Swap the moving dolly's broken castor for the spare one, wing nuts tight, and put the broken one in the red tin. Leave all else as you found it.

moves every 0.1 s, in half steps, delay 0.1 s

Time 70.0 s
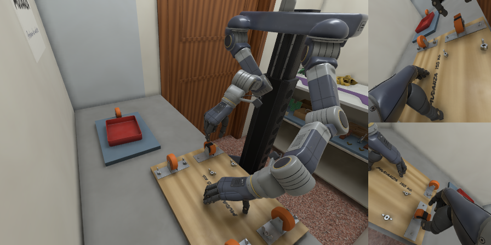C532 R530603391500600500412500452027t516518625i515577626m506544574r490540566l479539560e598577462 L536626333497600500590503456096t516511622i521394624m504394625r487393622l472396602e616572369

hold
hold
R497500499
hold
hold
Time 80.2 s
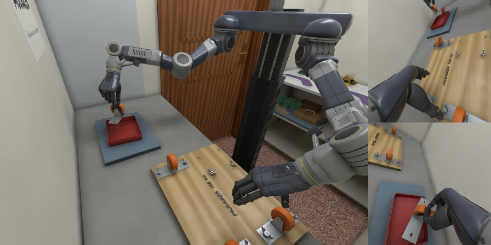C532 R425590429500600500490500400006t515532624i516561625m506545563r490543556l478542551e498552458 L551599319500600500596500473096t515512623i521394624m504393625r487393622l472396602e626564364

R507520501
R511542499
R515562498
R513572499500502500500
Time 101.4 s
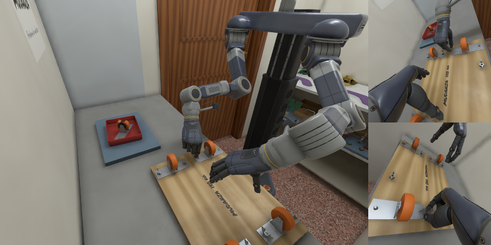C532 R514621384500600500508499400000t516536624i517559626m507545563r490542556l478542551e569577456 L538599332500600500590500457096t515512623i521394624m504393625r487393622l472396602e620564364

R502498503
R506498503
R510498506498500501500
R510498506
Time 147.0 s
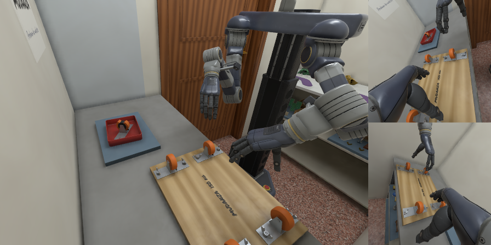C532 R532586410506599486481488403096t516488623i521606624m504607626r488606622l472604602e570596477 L552588341500600500591500457096t515512623i521394624m504393625r487393622l472396602e633569365

Rt552582468i505530479m501537484r497526487l494509493
Rt514589453i505530475m501532483r496526485l490516486
Rt487566461i503516484m501523484r496523482l491516485
Rt479536478i501506494m500509492r498510492l494508492
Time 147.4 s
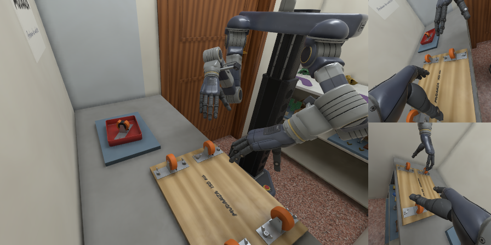C532 R532586410506599486481488403046t576580589i526637604m504645610r484634608l465614595e570596477 L552588341500600500591500457096t515512623i521394624m504393625r487393622l472396602e633569365

Rt491510493i499499501m500501499r499504496l497503497
Rt494494506i493476518m499473517r500490508l499499500
Rt492479512i491442527m499427516r503447519l502477512
Rt482465511i492421519m501401481r506409496l511437506
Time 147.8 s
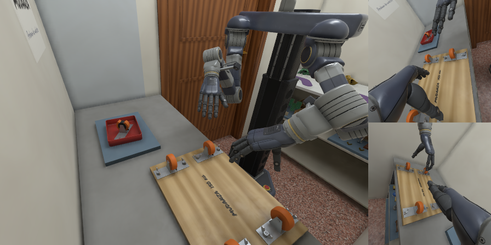C532 R532586410506599486481488403018t558598580i522626613m504636616r483636606l461617592e570596477 L552588341500600500591500457096t515512623i521394624m504393625r487393622l472396602e633569365

Rt471456501i497438506m502422454r507413458l515424477
Rt472463494m503464454r504451448l512446458
Rt481477494i501489498m501493478l508481465
Rt489488498i500496499l504498485
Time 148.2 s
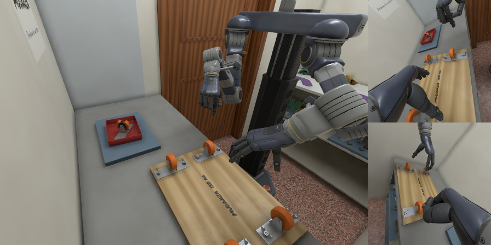C532 R532586410506599486481488403000t528552583i517555626m506544578r490540572l476538570e570596477 L552588341500600500590500457096t515512623i521394624m504393625r487393622l472396602e633569365

Rt496495498i500495499m500500498r500500496l501500495
R493508492499494498500t498497498i500495498l500501496 L489510497
R485520476495486498500 L472530486
R470532459492480498500 L455550477
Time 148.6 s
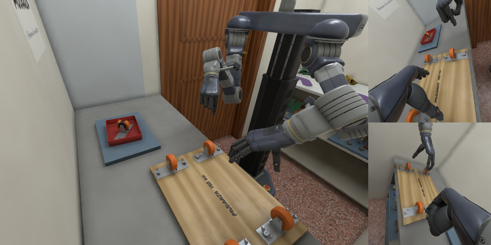C532 R532587409507599486483488402000t522545581i517550625m506544574r490540567l478538561e569595476 L551589341500600500591500457096t515512623i521394624m504393625r487393622l472396602e632569365

R461542446489474497500i500497499e480486481 L442566470
R458546441485468497500e475480475 L446580473
R459548438485468497500 L462590480
R460550440485468497500 L478592489
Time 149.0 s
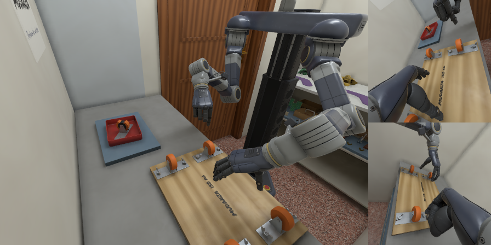C532 R524595398512597481502480402000t521544580i517546624m506544574r490540566l478539560e565593473 L540603335500600501590500457096t515512623i521394624m504393625r487393622l472396602e622568366

R463554441485468497500i500501500 L492588498
R467554449486472496500 L501568502
R476550461487478498500i500500501 L502546503
R485534476491488500500 L499528503
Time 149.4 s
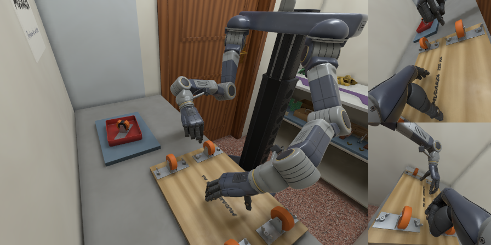C532 R516607384521595476524471407000t521544580i518546623m506544574r490540566l478539560e554586467 L537622333500600500590500457096t515512623i521394624m504393625r487393622l472396602e617571369

L502522503
L502520503
Ri500501500 L505526504m499500501
R500502500 L502528503
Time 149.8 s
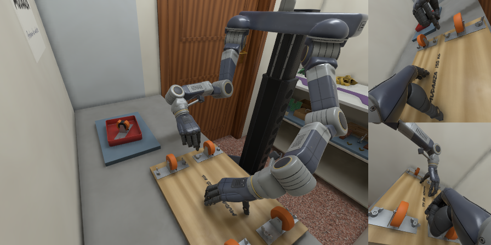C532 R515611381522594473529467410000t521544580i518546624m506544574r490540566l478539560e551583465 L537627333498600500590502457096t515513623i521394624m505393624r487393622l472396602e616573370

Ri500500501 L502528503
Ri500499500 Lm499500502
R497500499 Lt501498501
Ri500499500 Lm498499502
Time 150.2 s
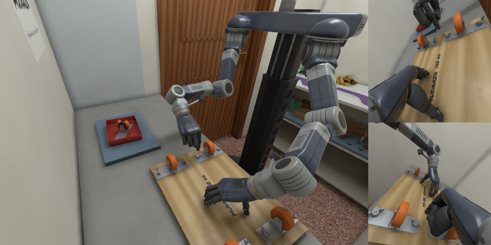C532 R515612381522594473529467410000t521544580i518546624m506544574r490540566l478539560e550583465 L537627333497600500590503457096t515514622i521394624m505395624r487393622l472396602e616573370

Ri500501501
R499500498500498500500i500502501 Lt500497501m497498502
R495502496 Lt500496501
Lm497498502
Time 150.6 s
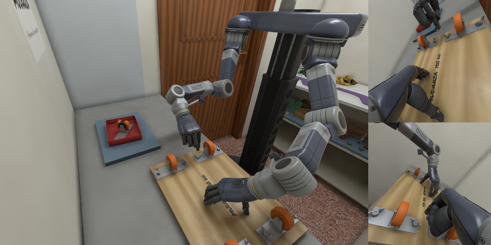C532 R515612381522594473529467410000t521544580i518546624m506544574r490540566l478539560e550583465 L537627333496600500590503457096t515514622i521394624m505395624r487393622l472396602e616573370

R496502497 Lm497498502
hold
R497500499 Lt501495502m497498502
Lm497497502
hold
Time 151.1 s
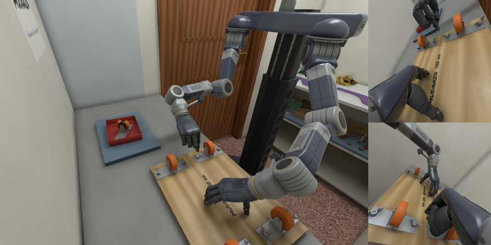C532 R514612380522594473530467410000t521544580i518548625m506544574r490540566l478539560e549582465 L537627333496600500590504457096t515514622i521394624m505394625r487393622l472396602e616573370

Lm496497502
R498514501 Lm496497501
R498532501
R497544499 Lt500496501
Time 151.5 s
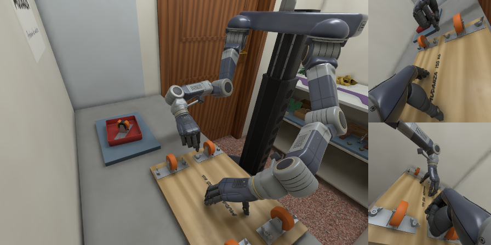C532 R514614381522594473530467410000t521544580i518548625m506544574r490540566l478539560e549582465 L537626333496600500590504457096t515512623i521394624m505394626r487393622l472396602e616573370

R497548499
R497542499 Lm496497500
R497532499
R497518499 L502530503t501495501
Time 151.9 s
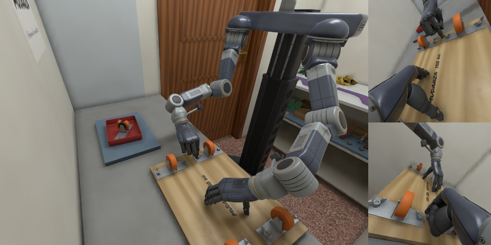C532 R514622381522594473530467410000t521544580i518548625m506544574r490540566l478539560e549583466 L537626333496600500590504457096t515513623i521394624m504394626r487393622l472396602e616573370

Lm496496500
hold
Lt501494502
R500502500 Lt501493502
R498502501
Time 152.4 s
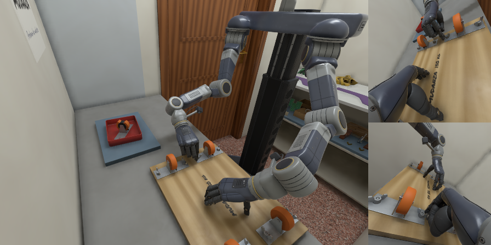C532 R514624381522594473530467410000t521544580i518548625m506544574r490540566l478539560e548583466 L537627333497600500590503457096t515513623i521394624m504393625r487393622l472396602e616572370

R496502505
R493500508 Lt501494501
R492500511 Lt501495501
R491502509 Lm495497501
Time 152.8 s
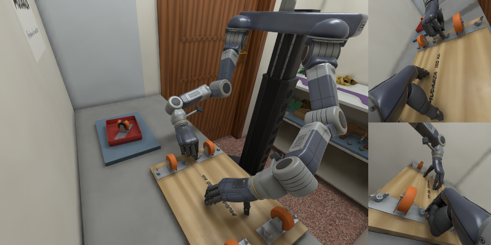C532 R513624382522594473530467410000t521544580i518548625m506544574r490540566l478539560e548584467 L537627332497600500590503457096t515512622i521394624m504393625r487393622l472396602e616572370

R491502509 Lt501496501
R491502509i500498499 Lm495498502
R491502509
R492502511i500496499
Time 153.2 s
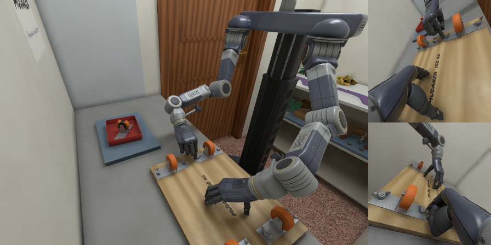C532 R513624384522594473530467410000t521544580i517553626m506544574r490540566l478539560e548584468 L537626332497600500590503457096t515512623i521394624m504393625r487393622l472396602e616572370

R492502511i501491497
R492502511 Lm495499501
R497502499 L498502501500500500500
Ri502486496
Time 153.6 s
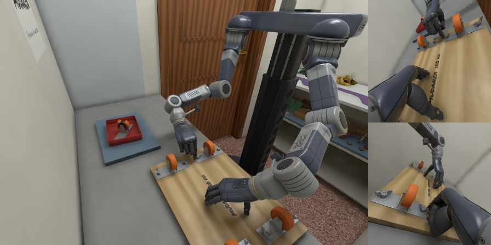C532 R512625384522594473530467410000t521544580i516555627m506544574r490540566l478539560e548585468 L537626332496600500590504456096t516512623i521394624m501392626r487393622l472396602e616573370

Ri502486496 L497502502m499500500
Ri502488496 Lt498496501m502502499
R500498509i502490497 Lt497496500m502502499
Ri502489496 Lm503502499
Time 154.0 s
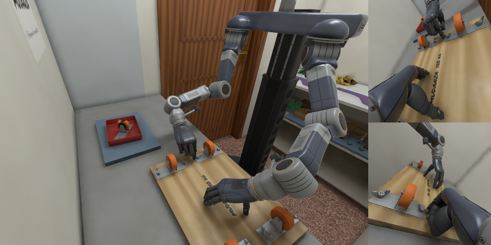C532 R512625384522594473529467410000t521544580i516553626m506544574r490540566l478539560e549585468 L536626332496600500590503456096t517512623i521394624m501392626r487393622l472396602e616573370

Ri502488496 Lm503501499
Ri502487495 L501506506t497496501
Ri502487495 L501514506t497496501
Ri502486495 L501522506
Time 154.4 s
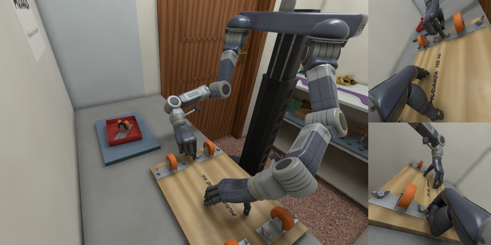C532 R512625384522594473529467410000t521544580i516552626m506544574r490540566l478539560e549585468 L536627332497600500590503457096t517512622i521394624m504395624r487393622l472396602e616573370

Ri502487495 L502528503t496494501m500499501
L504530503
Ri503484494 L505530504m499498501
Lt495494501m499498501
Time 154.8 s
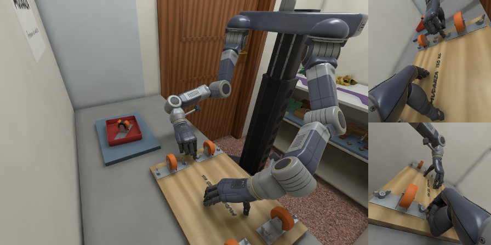C532 R512625384522594473529467410000t521544580i516554626m506544574r490540566l478539560e548585468 L536627332497600499590503457096t517513622i521394624m505395625r487393622l472396602e615572370

Ri503483494
Ri503482493 Lt494494501
R500500512 Lm498497502
R502500520i504480492
R501502527i504480492 Lt493494501
R502502529i504477492 Lm498496501
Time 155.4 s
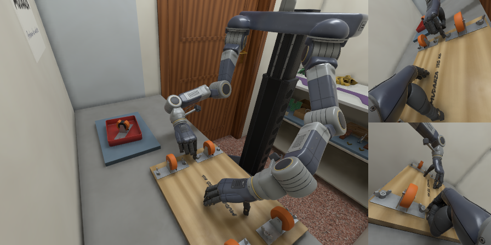C532 R512624385522594473529467410000t521544580i516557627m506544574r490540566l478539560e549586469 L536626332496600500590503457096t517513622i521394624m505395626r487393622l472396602e615572370

R500502530i505475491 Lm497496500
R503504530i505471490 Lt492493501
R502508529 Lt491493501m497495500
L505532504
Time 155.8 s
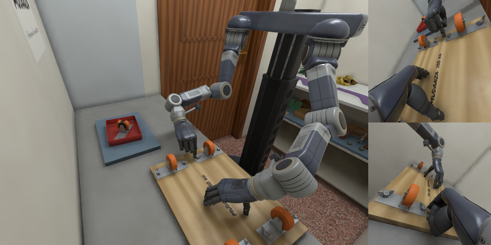C532 R512623387521594472529466410000t521544580i515564628m506544574r490540566l478539560e550588470 L536626332496600500590503457096t517512622i521394624m505395626r487393622l472396602e615572370

Ri506467489 Lm496495500
R501510522 Lt490494500
Ri506465488
Ri506465488 Lt490494500m496494500
Ri507464488 Lt490494500
Lt489495500
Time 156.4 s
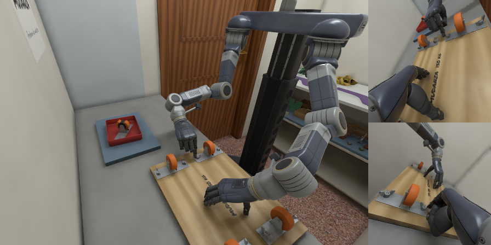C532 R512623387521593472529466410000t521544580i514565628m506544574r490540566l478539560e550588470 L536626332496600500590503457096t516512622i521394624m504395626r487393622l472396602e615572370

hold
Ri507463487
Lt489494500m496494499
Ri507462486 Lm496493499
Lt488494500
Ri507462486
Ri507461485
Lm496493500
Ri508460485 Lt488494500
hold
Lt488493500m497492499
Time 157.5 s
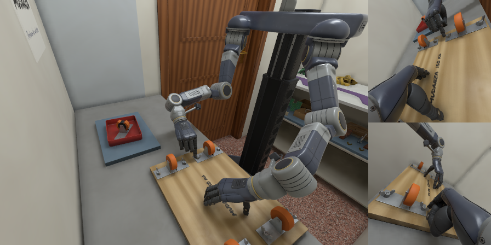C532 R512623388521593472529466410000t521544580i514566628m506544574r490540566l478539560e550588470 L536626332496600500590503457096t516512622i521394624m503394625r487393622l472396602e615573370

Lt488494500m497492499
Ri508459485 Lt489494500
hold
Ri508459484 Lt490494500
Ri508458484
Lm498492499
Ri508458483
Lt492495500
Lt491495500m498493500
Ri508457482 Lt492495500
Lt494496500
Lt495496500m498494500
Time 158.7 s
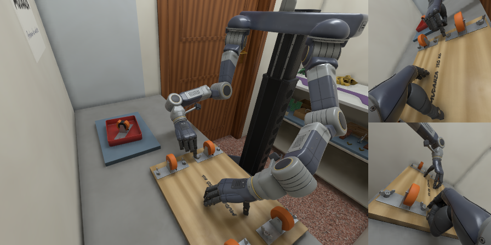C532 R512624387521593472529466410000t521544580i515565628m506544574r490540566l478539560e550588470 L536626332497600499590503457096t517511623i521394624m504392625r487393622l472396602e615572370

Lt496496500
Lt496496500m497495500
Lt495495501
hold
hold
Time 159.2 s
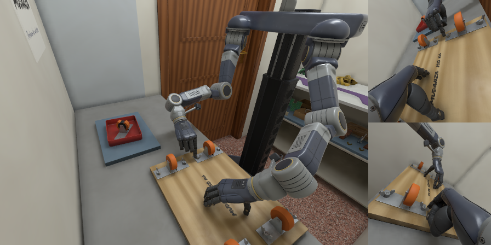C532 R512624387521593472529466410000t521544580i515565628m506544574r490540566l478539560e550588471 L536626332496600499590503457096t518512622i521394624m505393625r487393622l472396602e615572370

Lm496495500
hold
Lt494494501m496495499
R502508515
R504508503
R501502490 Lm497496500
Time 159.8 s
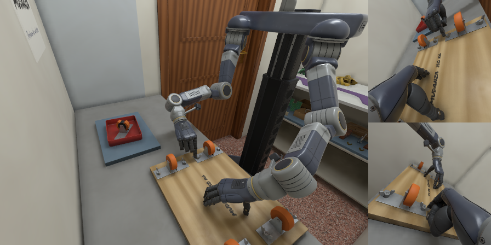C532 R512624387522593472529466410000t521544580i515562628m506544574r490540566l478539560e550587470 L536627332497600499590503457096t518512622i521394624m504393625r487393622l472396602e615572370

R496490484
R493466492503502501500 L503520505
R499432510503508501500i507470483 L504494507m498497500
R514414529507516501500i505480487 L504458507
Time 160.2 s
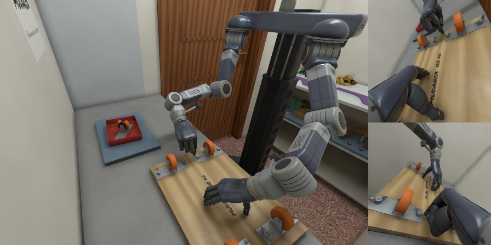C532 R512616384521594473527468409000t521543581i520532617m506544574r490540566l478539560e550585468 L537626332497600500590502456096t514509623i521394624m502390625r487393622l472396602e616573370

R531414540511524503500i499503502 L502416503t498498500m501501500
R545422553514528504500i498508505 L512394505t502503500m502503500e518472479
R553432562513530502500i498509505 L523394512t503504500m502504500
R553440567513532502500i499507503e548526524 L536404519
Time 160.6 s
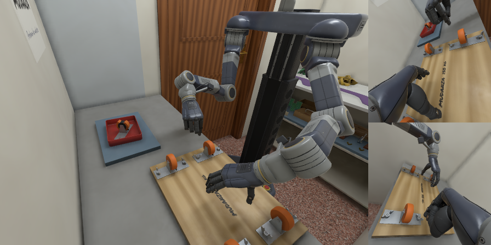C532 R518601393514596478511476404000t521543581i519539621m506544574r490540566l478539560e558590472 L538609333496600500590503456096t513509623i521394624m503392625r487393622l472396602e619570368

R552446569514532504500i499506502 L551416529t501502500
R550448566515530503500i499505502 L558430534
R545454560513526502500i499505502 L558446534t500501500
R531466544509520500500t500501500i500502501 L545466528
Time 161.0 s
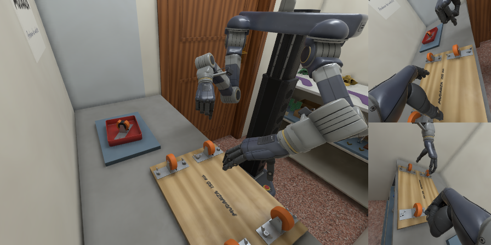C532 R529589407507598484488485402000t521544580i518546624m506544574r490540566l478539560e567596477 L549591338496600500590503457096t515512623i521394624m504394625r487393622l472396602e628570366

R517484523504510500500i500501500 L522486515
hold
R500500500502500499500
Ri499500500
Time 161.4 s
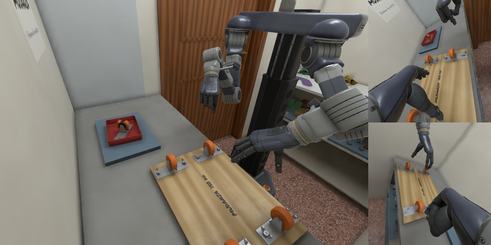C532 R532586411506599487481488403000t521544580i517547624m506544574r490540566l478539560e569596478 L553589341496600500590503457096t515512623i521394624m504394625r487393622l472396602e632571367

Ri500501500
hold
Ri500499500
R503500505i500498500
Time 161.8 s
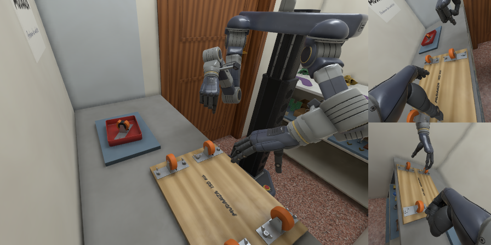C532 R532586411506599487481488403000t521544580i517548624m506544574r490540566l478539560e569596478 L553589341496600500590503457096t515512623i521394624m504394625r487393622l472396602e632571367

R504500507
Ri500501500 L499498503
Ri500501500
hold
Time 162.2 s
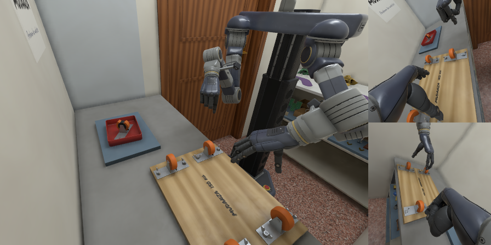C532 R533586412506599487481488403000t521544580i518546624m506544574r490540566l478539560e569596478 L553588341496600500590503457096t515512623i521394624m504394625r487393622l472396602e632571367

hold
Rt500501503i499506502m500500501
Rt499499517i498520505m499501513r500499506l500499501
Rt497481538i499539505m498513534r499503528l501497516
Rt495452540i503551500m498542547r498531552l498513540
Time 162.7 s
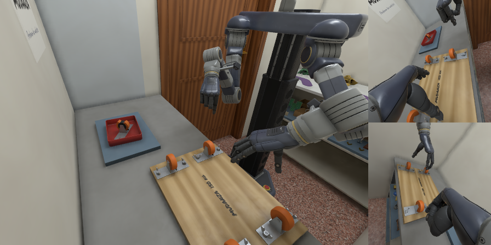C532 R533586412506599487481488402000t520542598i516564628m505544589r489539575l478537563e569596478 L553589341496600500590503457096t515512623i521394624m504394625r487393622l472396602e632571367

Rt495449526i502539496m499554536r498559549l494546546
Rt497464508i505524495m500548518r499558527l493566526
Rt499483499i503511497m500527503r499540504l497549505
Rt500493498m500513500r500518498l499526493
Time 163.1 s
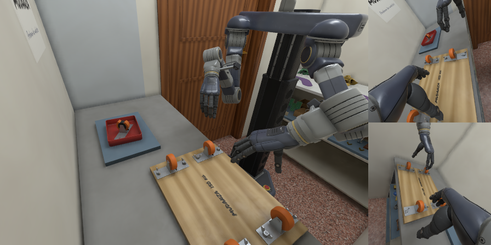C532 R533586412506599487481488402094t515492624i520601626m504601626r488599623l472595607e569596478 L553589341496600500590503457096t515512623i521394624m504394625r487393622l472396602e632571367

Rt500496499r500508499l500509496
hold
hold
hold
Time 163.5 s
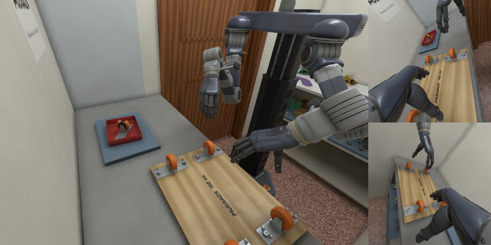C532 R533586412506599487481488403096t515488623i521606624m504607625r488607622l472603603e569596478 L553589341496600500590503457096t515512623i521394624m504394625r487393622l472396602e632571367

hold
hold
hold
hold
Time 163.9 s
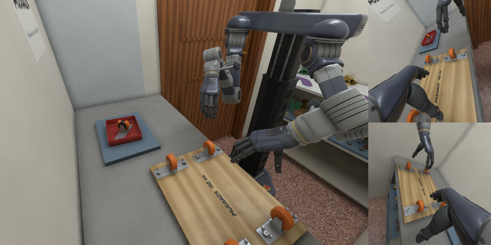C532 R533586412506599487481488403096t515488623i521606624m504607625r488607622l472603603e569596478 L553589341496600500590503457096t515512623i521394624m504394625r487393622l472396602e632571367

hold
hold
hold
hold
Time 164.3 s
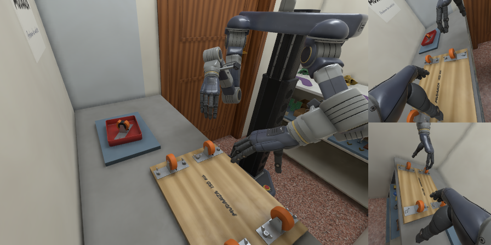C532 R533586412506599487481488403096t515488623i521606624m504607625r488607622l472603603e569596478 L553589341496600500590503457096t515512623i521394624m504394625r487393622l472396602e632571367

done
